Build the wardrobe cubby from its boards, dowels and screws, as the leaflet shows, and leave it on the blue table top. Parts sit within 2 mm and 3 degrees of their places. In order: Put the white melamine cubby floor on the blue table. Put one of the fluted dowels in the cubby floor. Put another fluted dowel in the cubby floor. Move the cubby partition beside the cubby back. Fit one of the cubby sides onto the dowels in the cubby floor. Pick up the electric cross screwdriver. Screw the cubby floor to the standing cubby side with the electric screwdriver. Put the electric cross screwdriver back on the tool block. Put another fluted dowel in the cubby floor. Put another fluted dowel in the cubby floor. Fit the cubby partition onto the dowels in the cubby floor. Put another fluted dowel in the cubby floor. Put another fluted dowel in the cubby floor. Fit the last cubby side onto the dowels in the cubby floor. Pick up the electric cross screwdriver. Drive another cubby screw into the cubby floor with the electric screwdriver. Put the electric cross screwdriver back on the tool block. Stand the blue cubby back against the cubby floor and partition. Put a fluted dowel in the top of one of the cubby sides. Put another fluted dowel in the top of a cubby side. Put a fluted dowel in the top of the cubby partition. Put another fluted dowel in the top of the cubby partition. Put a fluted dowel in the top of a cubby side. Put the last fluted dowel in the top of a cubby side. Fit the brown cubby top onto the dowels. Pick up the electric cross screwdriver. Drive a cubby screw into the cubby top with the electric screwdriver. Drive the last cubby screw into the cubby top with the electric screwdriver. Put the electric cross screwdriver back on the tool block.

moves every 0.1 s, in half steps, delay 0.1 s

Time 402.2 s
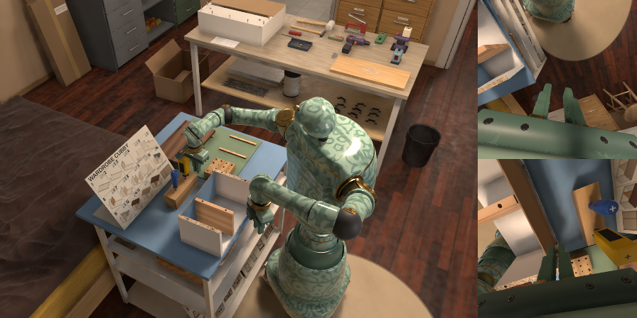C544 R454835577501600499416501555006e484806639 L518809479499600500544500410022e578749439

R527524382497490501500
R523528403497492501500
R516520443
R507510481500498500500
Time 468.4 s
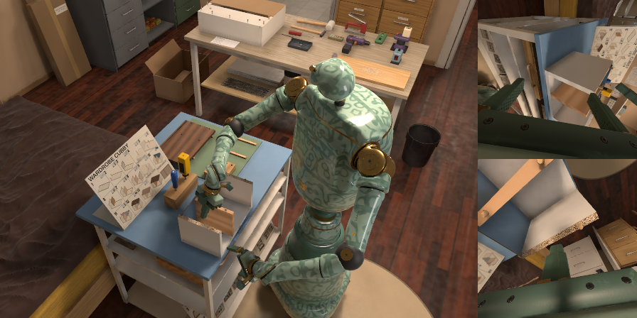C544 R463838518474594477567500426000e494791600 L497862481445559560460419543110e590797444

hold
hold
B496498501
R499502502 B488495503
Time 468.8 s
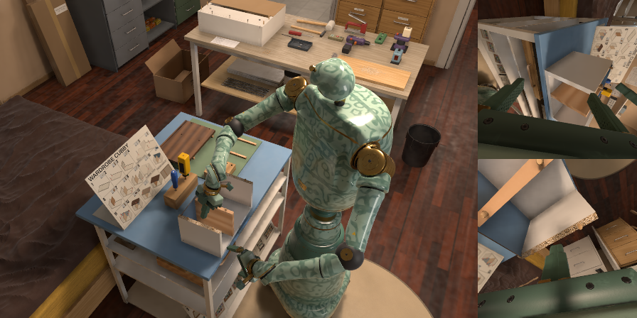C544 R463838517475594476567500426000e494791601 L497862481445559560460419543110e590797444

B480492504
B473488505
B466485506
B459483508
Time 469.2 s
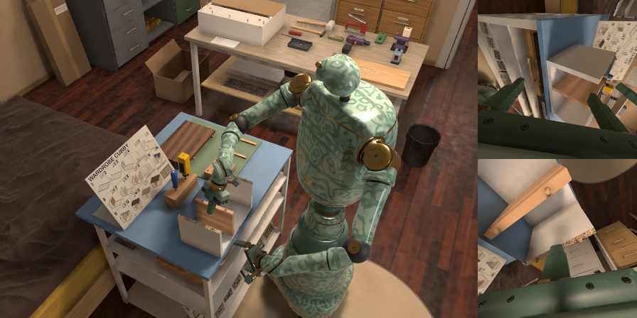C544 R471838524475594476568500427000e500791607 L505862488445559559460419543110e597797451

B454480509
B449478509
B446476510
B444475511
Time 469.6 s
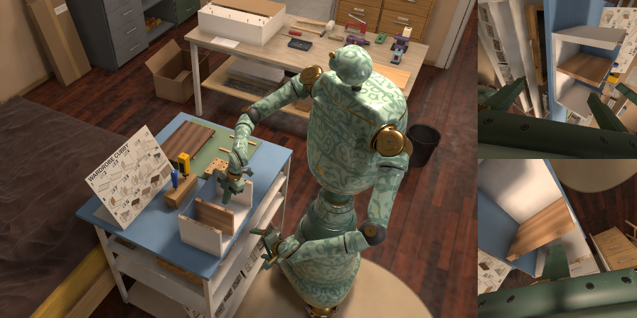C544 R489838541476594475571500429000e516791625 L524862505443559557459419542110e619797473

B442475511
B443475511
R502500501 B445476511
B447477510
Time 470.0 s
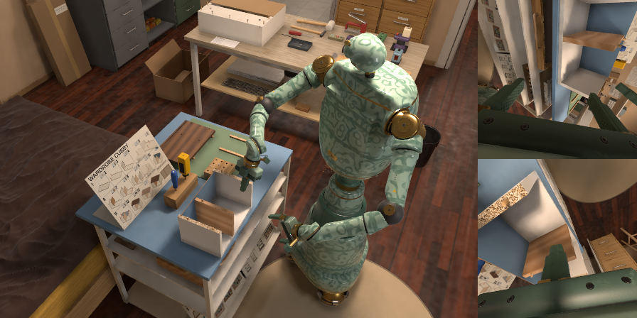C544 R506838556476594474573500431000e528791639 L542862522441559555457419540110e635797490

B450479509
B455481508
B461484506
B470487507
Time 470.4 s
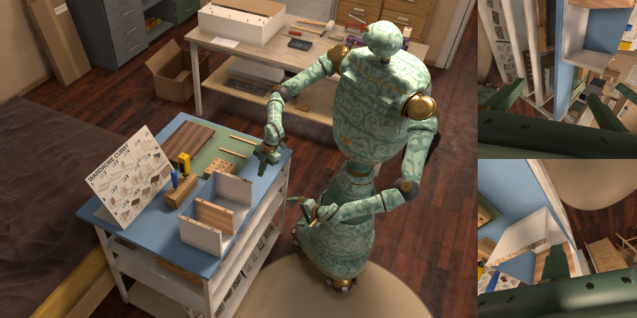C544 R523837577476593473574499433000e542791654 L559860543439559553457419541110e651798511

B482492511
L523506469 B485495505
L510504489 B490497501
L487510499 B494496498
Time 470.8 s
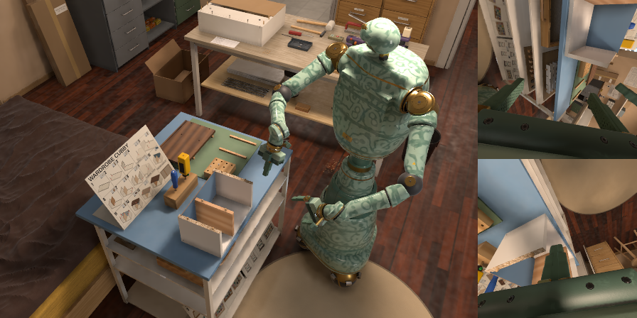C544 R530837577477594473576500435000e549790658 L567861544438558553456418538110e661798519

B496493499
L495512487 B494490501
B491486502
R501502498 B488481503
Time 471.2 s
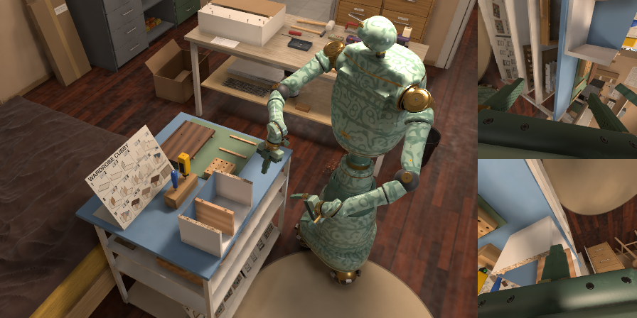C544 R528838581478594474576500435000e549790661 L565862548438558553456419538110e661798523

L495508497499500497500 B485477504
B483473504
L498510490 B482469505
B480466506
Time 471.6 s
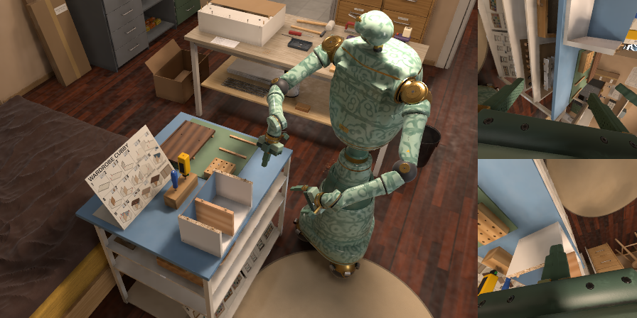C544 R528838593478594473576500436000e549790672 L566862561438559552455419538110e663798535

B478464507
B477462507
B476460507
B475458508
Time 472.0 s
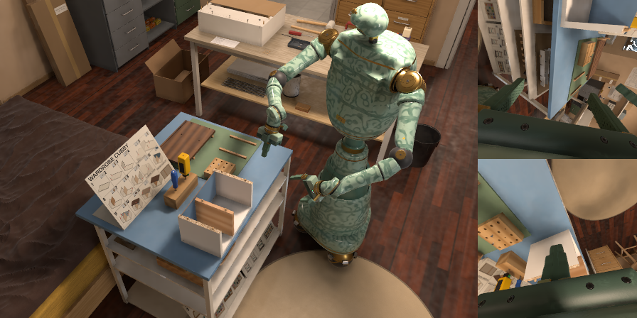C544 R528838612478594473578500437000e547790693 L567862580437559550454419537110e664798559

B474458508
B474459507
B475459507
B476460507
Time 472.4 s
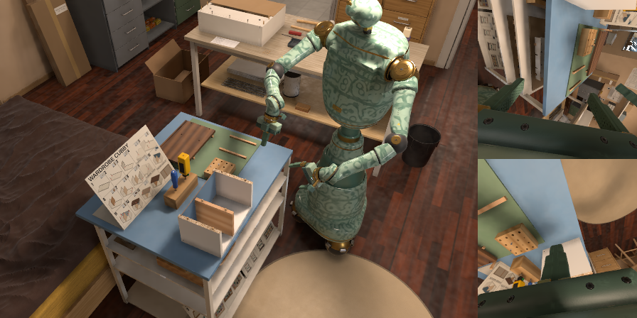C544 R528838629479594472579500439000e546790708 L567862598436559549453419536110e665798576

B478464507
L497488525 B479465506
L497484530497500501500 B479466505
L499496506 B481469506
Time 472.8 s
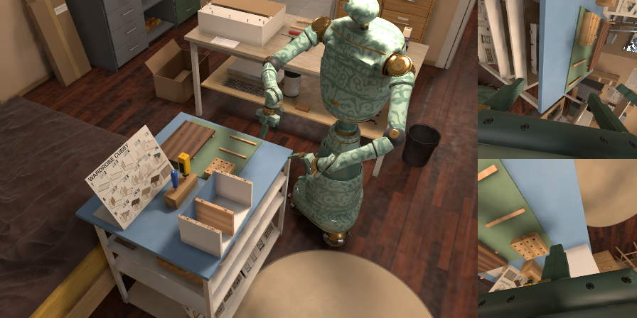C544 R527838645480594472580500441000e542791730 L567862615435559548452419535110e666797594

R502502486502500501500 L503504488 B485475505
B488479504
R502498501 B490483503
B492488502
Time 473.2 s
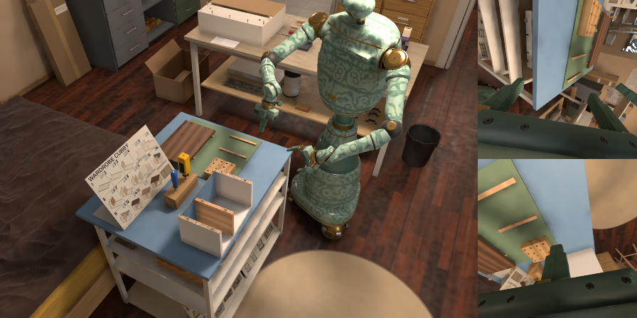C544 R527839655480594472581500442000e540791742 L567863626434559547452419534110e667797608

B495492501
hold
hold
hold
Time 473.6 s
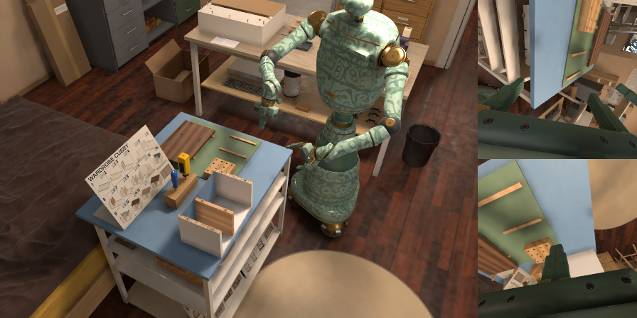C544 R527839658480594472581500442000e539791746 L567863629434559547452419534110e667797613

hold
hold
B501497501
B504492502
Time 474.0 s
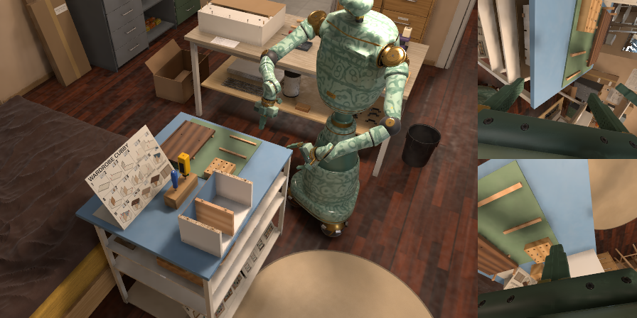C544 R527838658480594472581500442000e539791746 L567863629434559547452419534110e667797613

B507486502
B509481503
B511475504
B513470505
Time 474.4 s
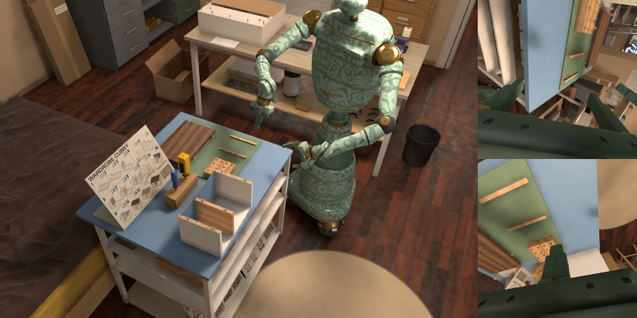C544 R520838660480594471582500443000e533791748 L561863632433559546452419533110e662797616

B516466506
B518461507
B520456508
B522452508
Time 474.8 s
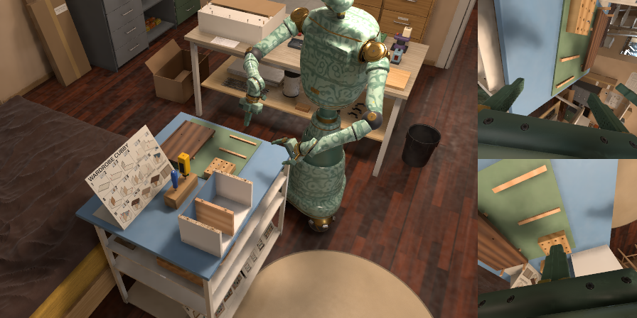C544 R506838666481594471583500444000e518791753 L547863638432559545451419532110e649797624

B523449509
B524447510
B526444510
B527442510
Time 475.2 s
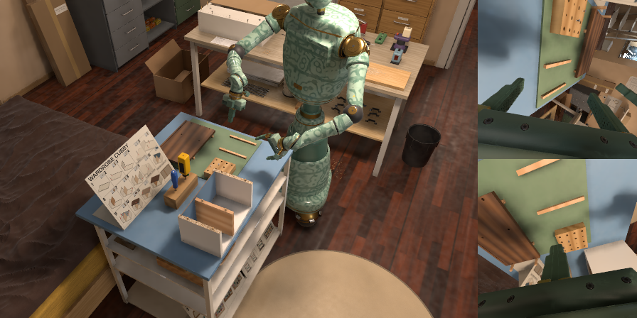C544 R485838673481594470585500447000e495791761 L527863647431559543450419531110e630797635

B527441510
B527441510
B528440511
B528441511
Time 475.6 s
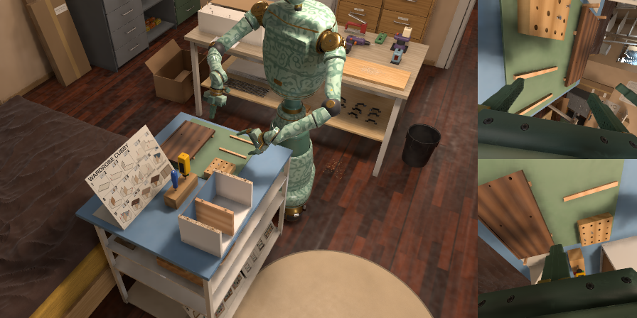C544 R458838682482594470587500450000e461791770 L501863657430559540449419529110e601797650

B527442510
B526443509
B525445509
B524448509
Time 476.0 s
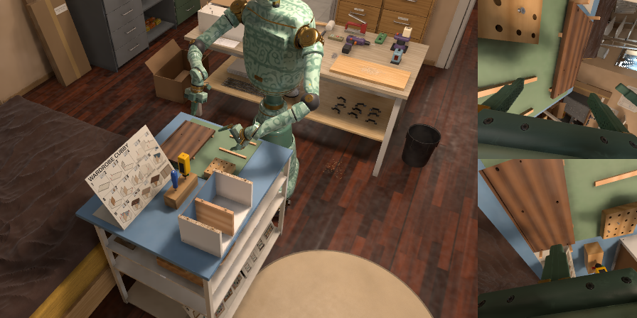C544 R437839688483594469588500452000e441791775 L480863664429559538448419528110e584797658

B522451509
B520454508
B519459507
B517463507
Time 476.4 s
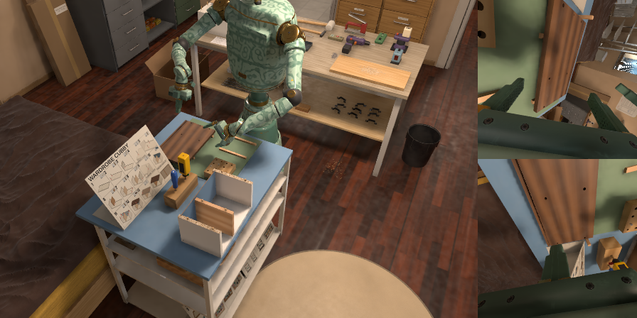C544 R415838693484594469589500455000e414791782 L459863670428559536447419526110e560797669

B515467506
B513473505
B510478504
B507483503
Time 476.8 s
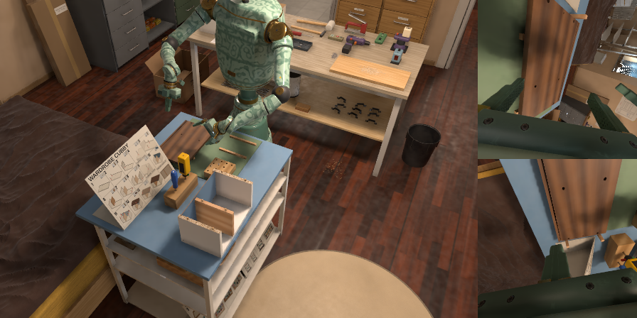C544 R403839696485594469590500456000e401791784 L448863673427559535447419525110e549797674

B505489502
hold
hold
hold
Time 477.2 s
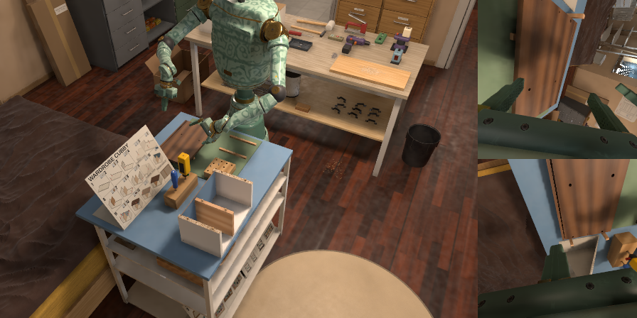C544 R401839696485594469590500456000e398791785 L445863674427559535447419525110e546797675

hold
hold
hold
hold
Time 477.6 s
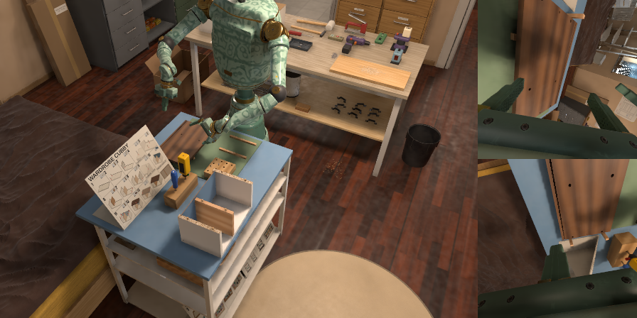C544 R401839696485594469590500456000e398791785 L445863674427559535447419525110e546797675

R501526503 L503496508500502500500
R499554506 L504494515500504500500
R501566507501502498500 L503496512500504500500
R501564507
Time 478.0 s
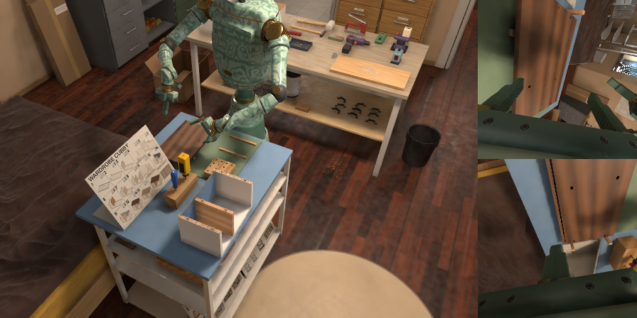C544 R400848697485594469590500456000e400795785 L446862676428559536447419526110e547797675

R501564507
R499562506
R499562506498502499500
R501564507
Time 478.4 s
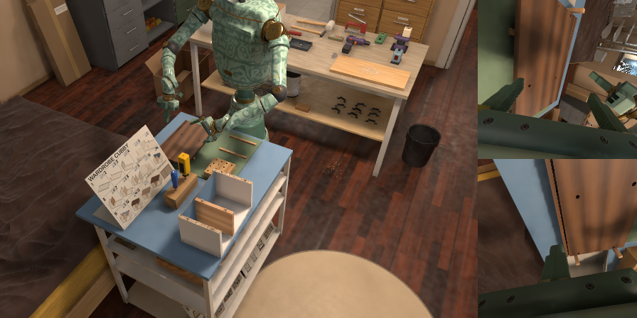C544 R400861698485594469589499455000e403799786 L446862676428559537447419526110e547797675

R502562505
R499558506
R500534504
R501510503
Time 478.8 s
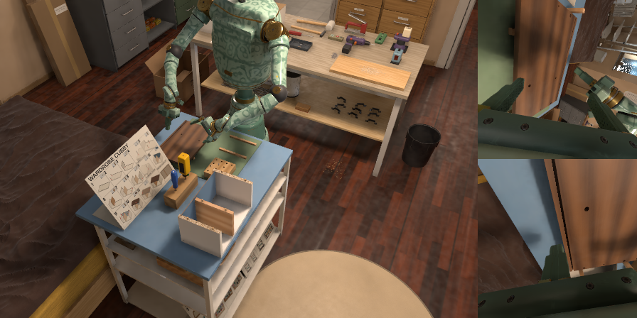C544 R400874699486594469589499454000e408803786 L446862676428559537447419526110e547797675

hold
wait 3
R499496502 L499498502
R499496502501502498500
L499498502
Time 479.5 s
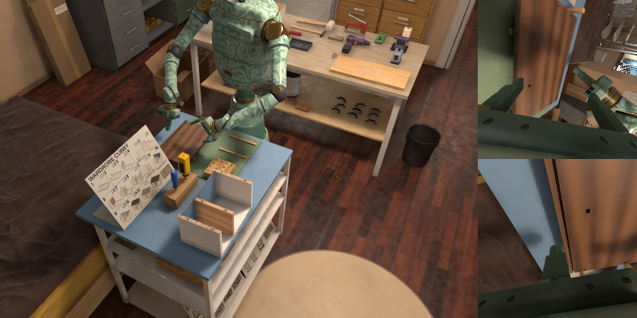C544 R400874699485594469589499454000e408804786 L446862676428559537447419526110e547797675

R500498500500500500500
hold
R499502502 L500502500
R500518500 L499522502
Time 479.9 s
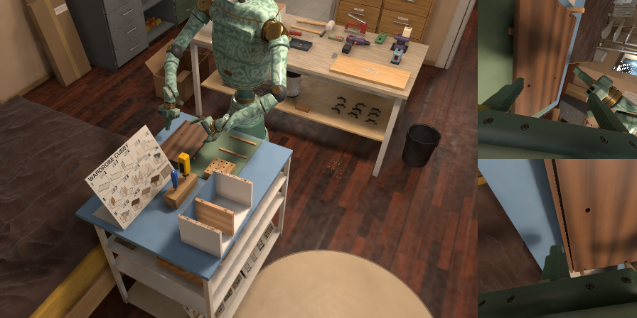C544 R400874699486594469589498454000e408803786 L446862676428559537448419526110e547796675

R500538500 L498546504
R498546499 L496558503
R499546497 L494558504
R503540499 L489548508
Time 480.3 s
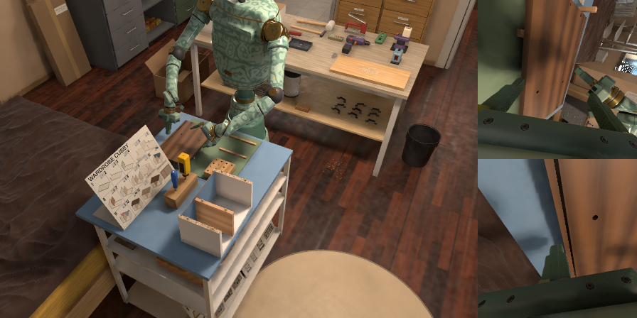C544 R400883699486594469589498454000e411805784 L445872677428559537448419526110e543801678

R504532500 L484536510
R504518500 L483522508
L485508508
L482500509
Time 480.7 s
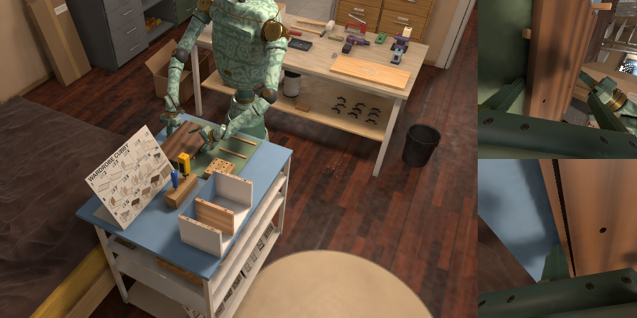C544 R400889698486594469589498454000e416806781 L441879679428559537448419526110e535806684

R500498500 L481500509
L477498511
L471496515
L470486517
